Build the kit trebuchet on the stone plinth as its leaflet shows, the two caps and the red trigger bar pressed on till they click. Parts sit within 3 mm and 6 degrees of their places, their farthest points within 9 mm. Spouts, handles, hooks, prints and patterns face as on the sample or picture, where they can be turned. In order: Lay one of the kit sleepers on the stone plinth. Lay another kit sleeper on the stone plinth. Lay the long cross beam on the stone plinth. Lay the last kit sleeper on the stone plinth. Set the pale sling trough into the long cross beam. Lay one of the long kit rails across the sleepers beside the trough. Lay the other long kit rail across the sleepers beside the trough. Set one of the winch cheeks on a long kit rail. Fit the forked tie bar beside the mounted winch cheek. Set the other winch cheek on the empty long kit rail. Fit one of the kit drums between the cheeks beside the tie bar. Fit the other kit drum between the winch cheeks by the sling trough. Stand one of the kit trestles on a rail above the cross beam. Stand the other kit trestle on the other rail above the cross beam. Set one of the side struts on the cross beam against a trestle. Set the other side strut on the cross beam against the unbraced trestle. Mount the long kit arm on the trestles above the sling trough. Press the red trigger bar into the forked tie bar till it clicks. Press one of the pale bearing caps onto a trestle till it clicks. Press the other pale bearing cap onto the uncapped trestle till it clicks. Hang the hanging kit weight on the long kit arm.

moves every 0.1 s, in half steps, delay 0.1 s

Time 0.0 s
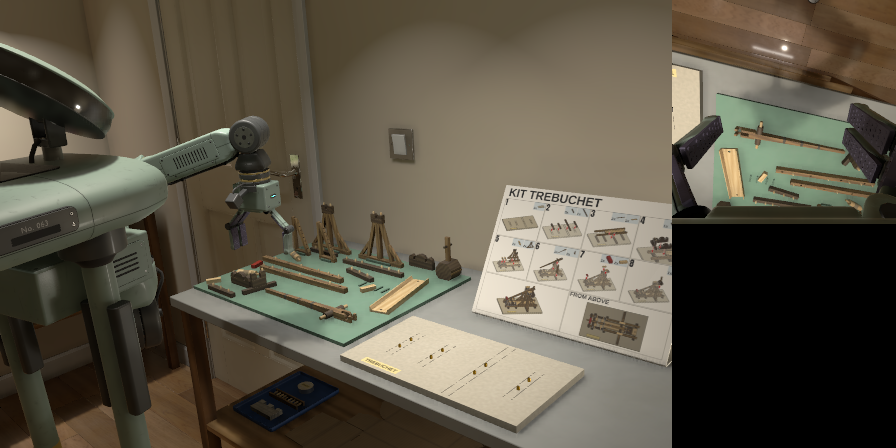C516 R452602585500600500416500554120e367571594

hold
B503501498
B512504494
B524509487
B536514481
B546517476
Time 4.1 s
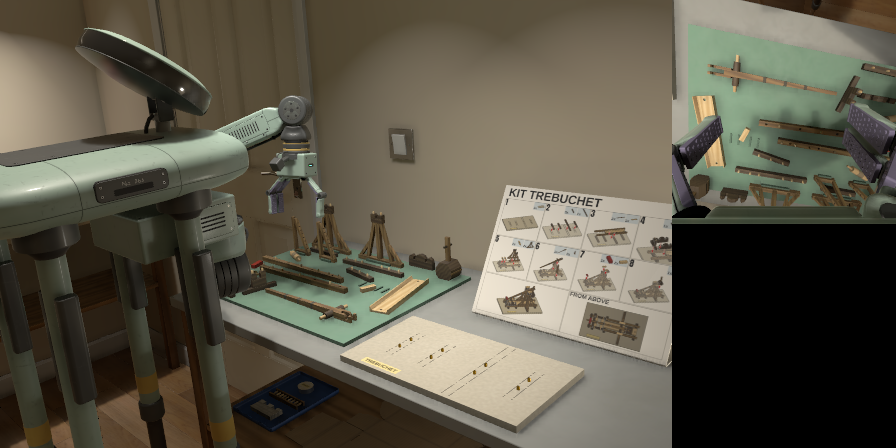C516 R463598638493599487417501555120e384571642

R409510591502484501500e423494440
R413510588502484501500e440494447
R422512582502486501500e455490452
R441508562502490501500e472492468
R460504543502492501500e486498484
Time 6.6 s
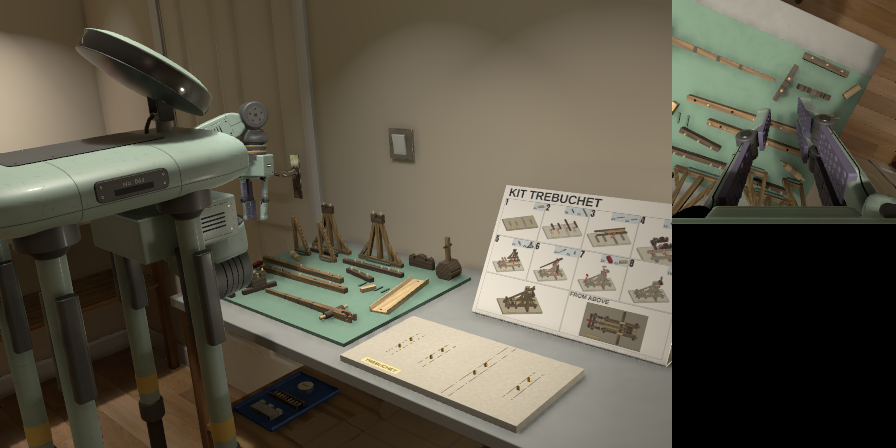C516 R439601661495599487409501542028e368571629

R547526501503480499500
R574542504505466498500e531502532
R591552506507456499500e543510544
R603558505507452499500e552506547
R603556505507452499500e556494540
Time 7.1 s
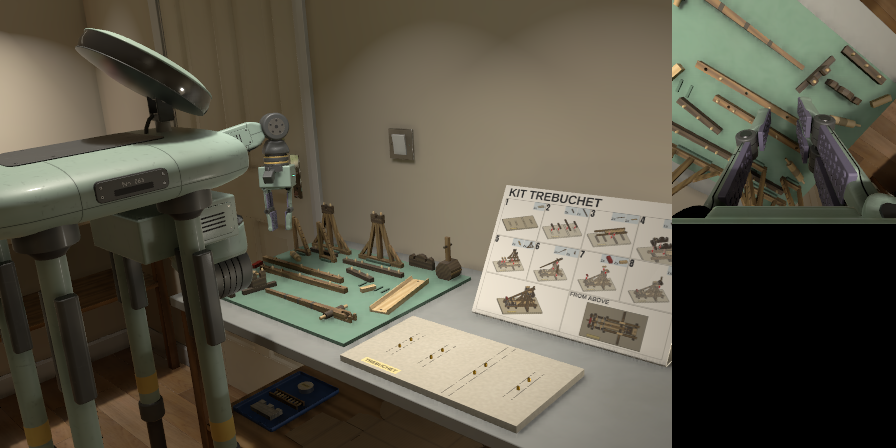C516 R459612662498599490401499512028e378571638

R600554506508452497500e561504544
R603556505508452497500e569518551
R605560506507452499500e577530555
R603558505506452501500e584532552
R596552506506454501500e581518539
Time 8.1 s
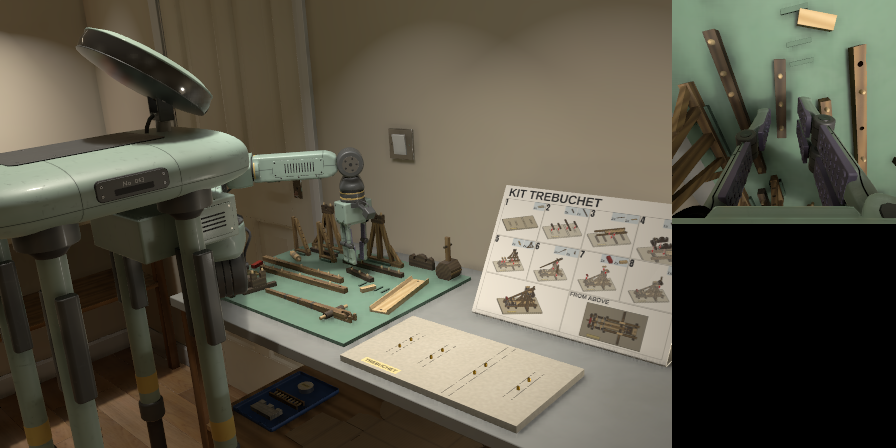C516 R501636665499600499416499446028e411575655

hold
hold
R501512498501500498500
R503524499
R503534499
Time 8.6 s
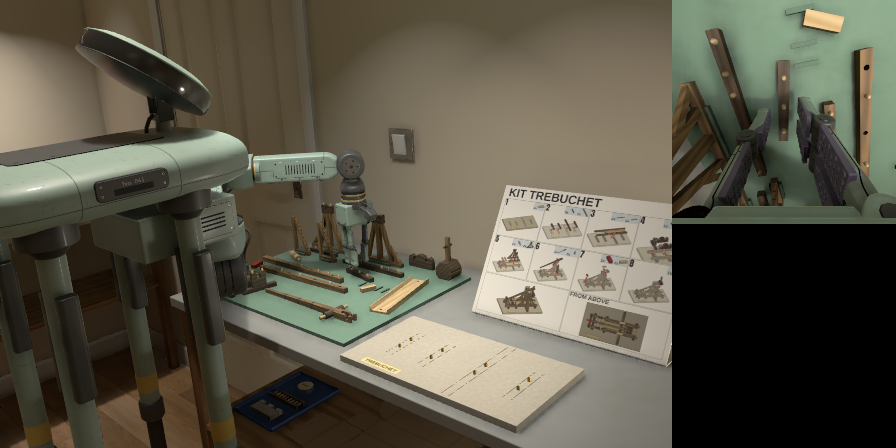C516 R502638665500600500417500445028e412577656

R500538500
R500534500
R500526500
R500514500
hold
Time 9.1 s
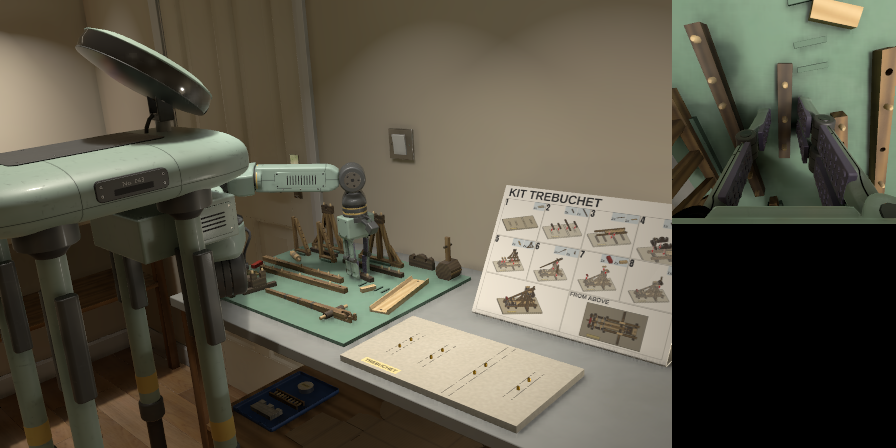C516 R502646665500600500416500445028e412580657

hold
R500498500502500501472
hold
R500500500500500500500
hold
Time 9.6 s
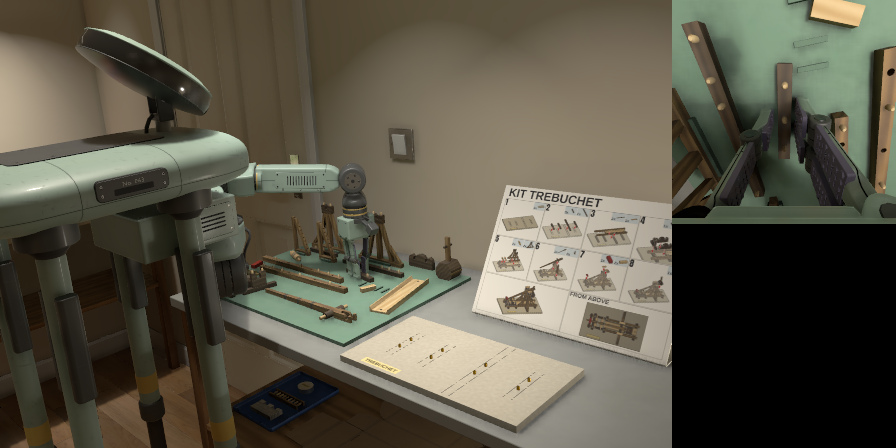C516 R502646665500600500416500445015e412580657

hold
hold
hold
hold
hold
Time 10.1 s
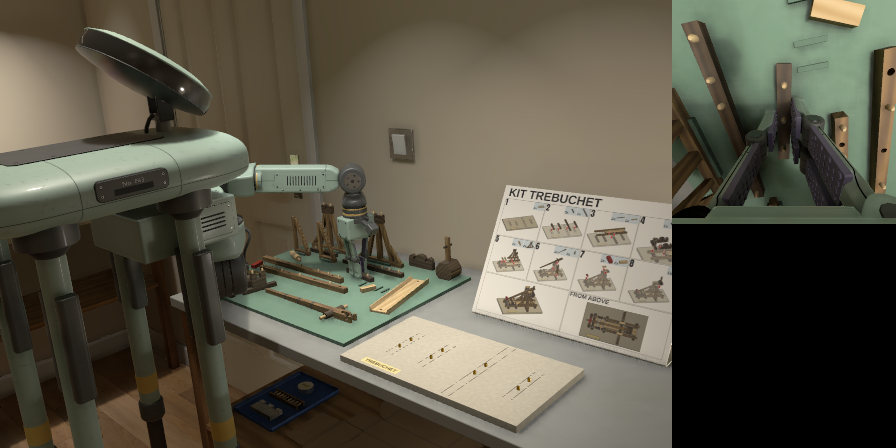C516 R502646665500600500416500445013e412580657

R500494500
R500486500
R500470500
R500458500
R500454500
R500458500
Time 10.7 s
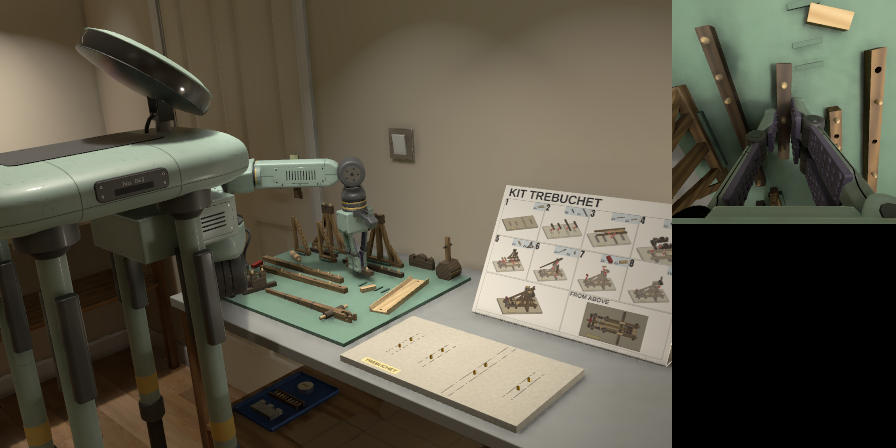C516 R502639665500600500416500445013e412576656

R500474500
hold
hold
hold
R506502471500512500500
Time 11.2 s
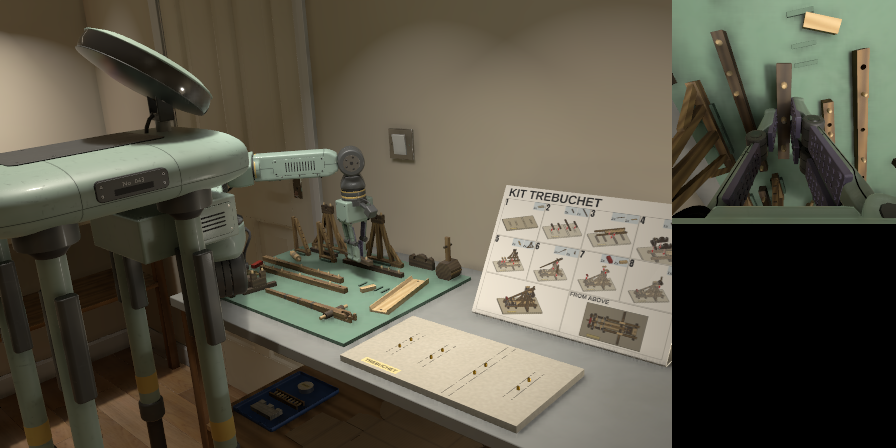C516 R502634665500600500416500445013e412575655

R511502438500524500500
R518502404500536500500e518530514
R521502385500544500500e530532515
R522504377500546500500
R523502375499548502500
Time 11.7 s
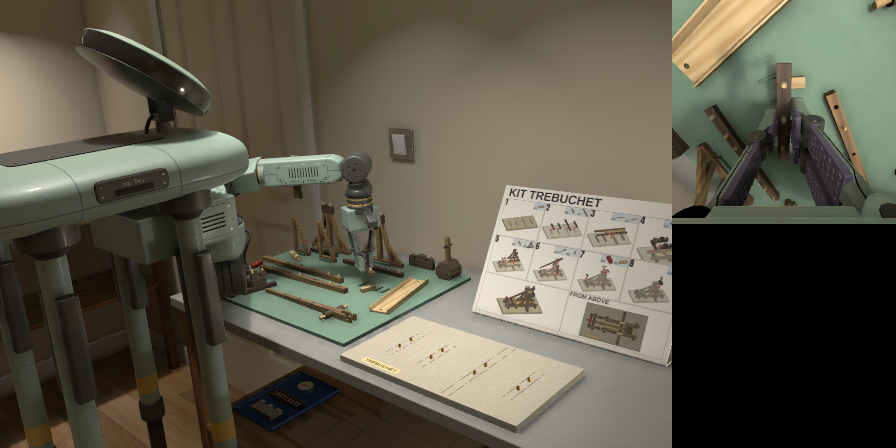C516 R506635644500600501404501471013e415579657

R524502373497548501500
R525504371497550501500
R524504373498548499500
R523502375498548499500
R522502377498548499500
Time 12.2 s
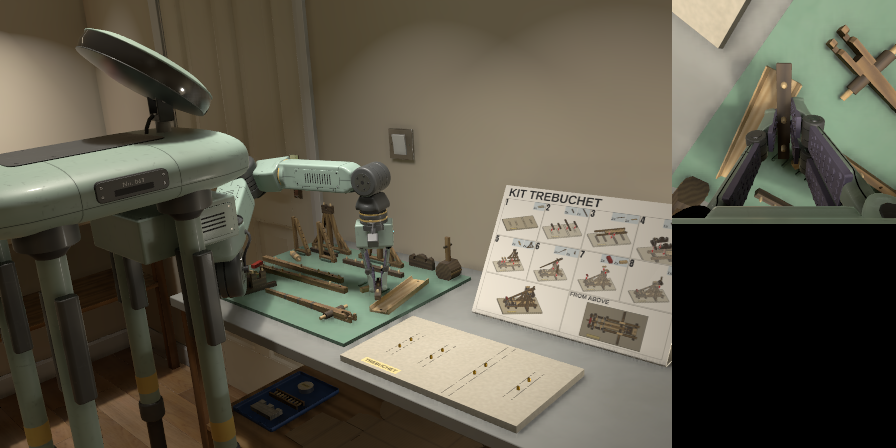C516 R513636607500600501402500519013e438577657

R524502373499548502500
R524502373499548502500
R523504375498548499500
R521508385498544499500
R519512393498540499500
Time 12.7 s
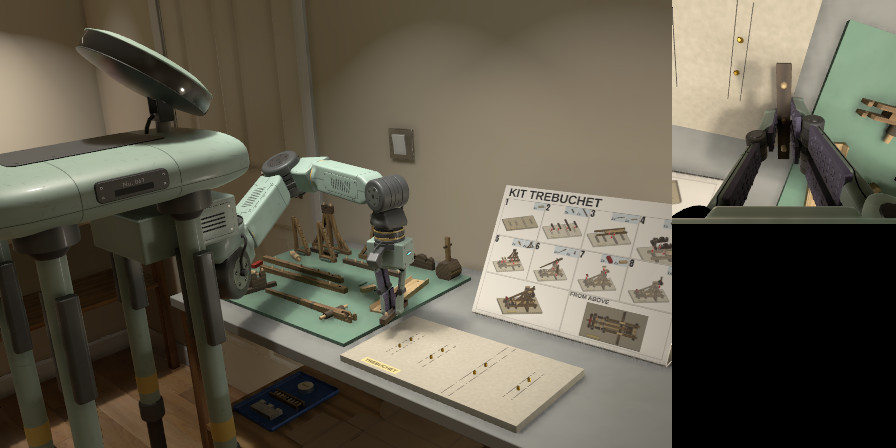C516 R519637574500600501419499559013e467576648

R517516419498532499500
R512516441498524499500
R506510471
hold
hold
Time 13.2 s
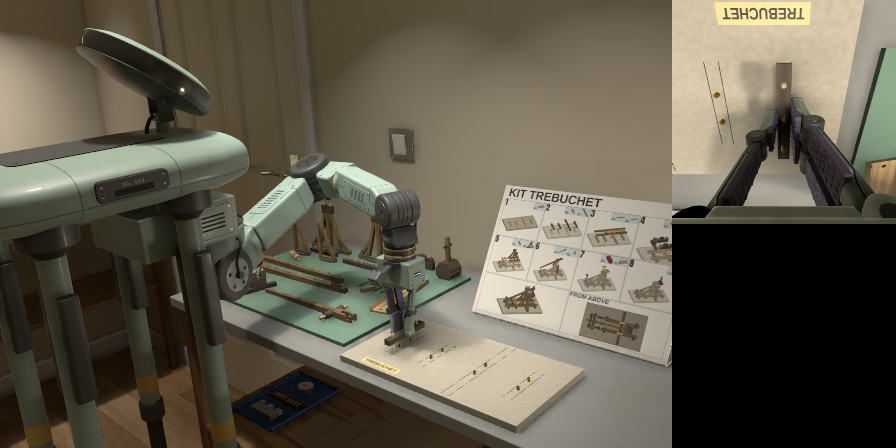C516 R522640561500600500430500572013e479577641

R501500503500500500500
hold
R500500500
R498502499
R498506499
R500508500
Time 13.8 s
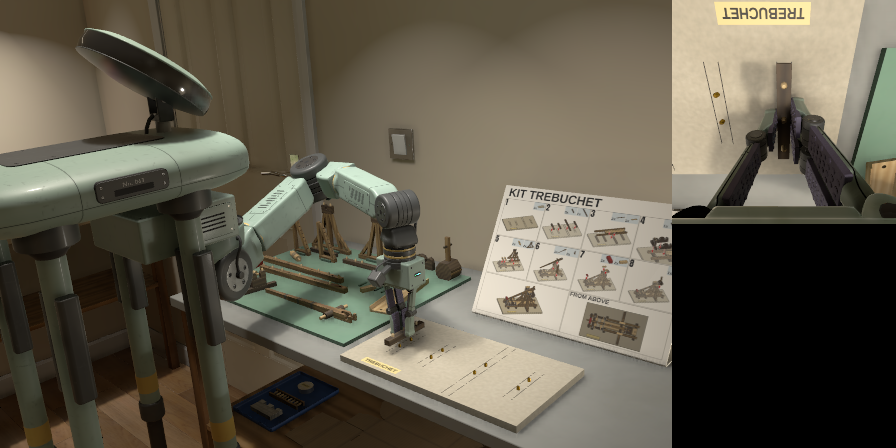C516 R521640561500600500430500572013e479577641

R500510500
R500510500
R500512500
R500512500
R500512500
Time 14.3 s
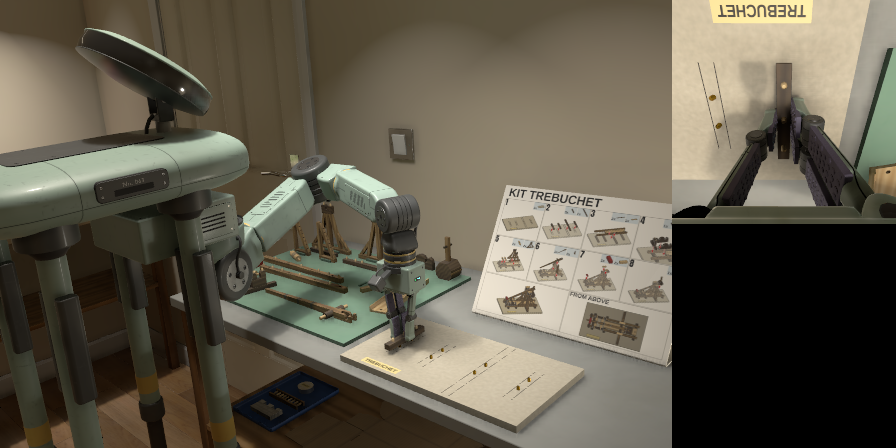C516 R521643561500600500430500572013e479578641

R500510500
R500510500
R500504500
R500502500
R500500500
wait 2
R500500500500500500510
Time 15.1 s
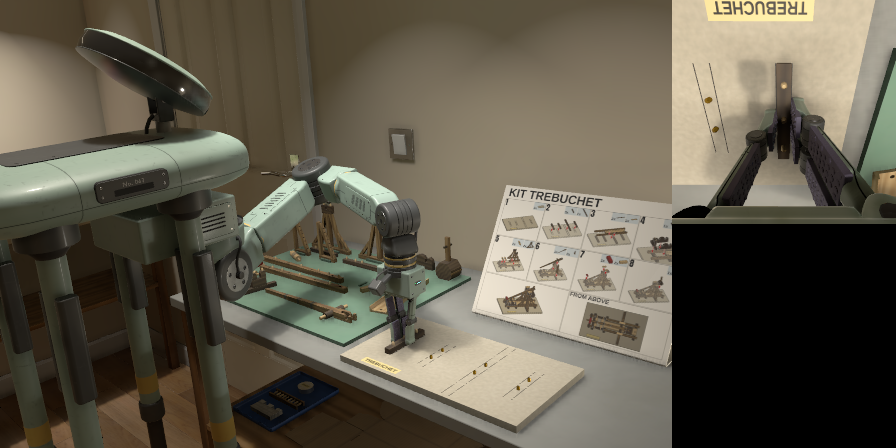C516 R521644561500600500430500572013e480579641

R500500500500500500506
hold
hold
R500498500
R500494500
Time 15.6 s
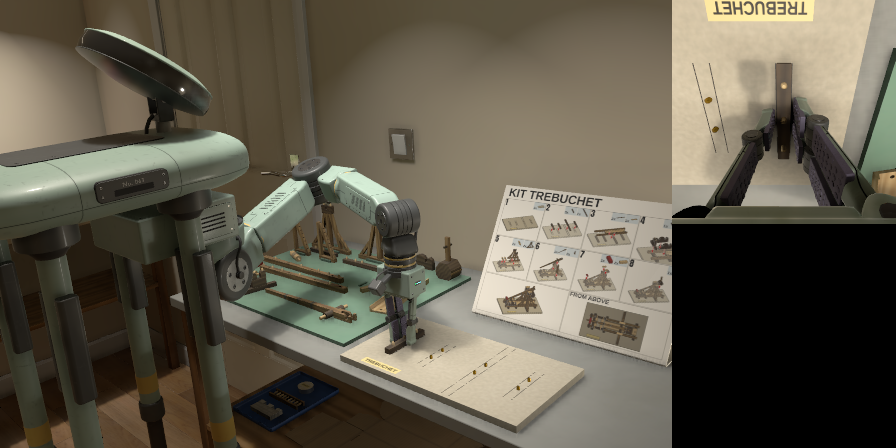C516 R521644561500600500430500572020e480579641

R498478508500498500500
R491458522500492500500
R489458526500492500500
R495478515e492514512
Re512540508
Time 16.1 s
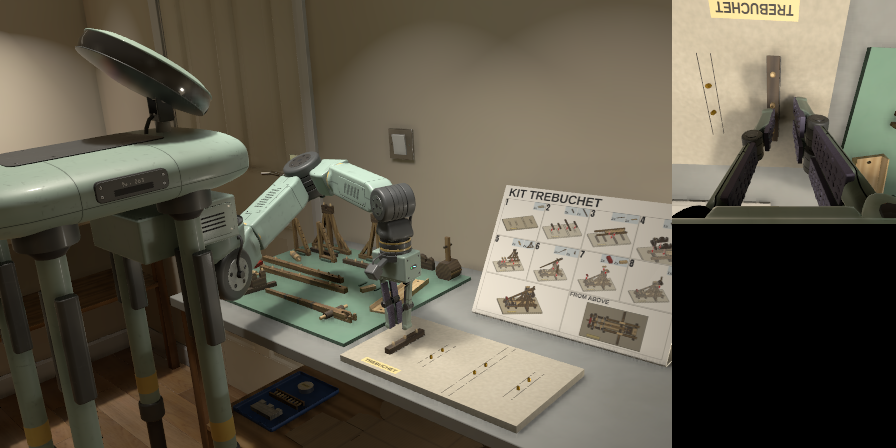C516 R520637565500600500428500569020e475578644

R500502500500500500508e518548505
R485492533500490500500e479532523
R467478578500476500500e424510549
R453476606500466500500e390506558
R444484611499462502500e376510554
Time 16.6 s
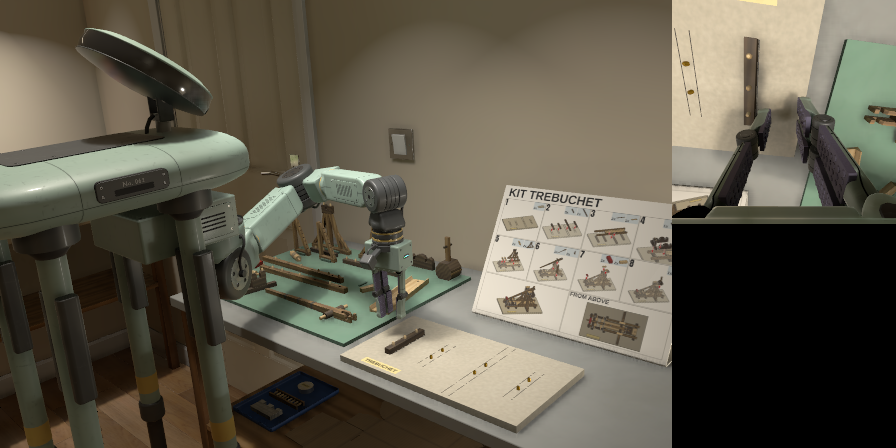C516 R514633579501600500418501557028e463585653

R438492608501462503500
R435492606502462501500
R429492605502462501500e345486518
R424492601502462501500e340478502
R420492596501462503500e347496492
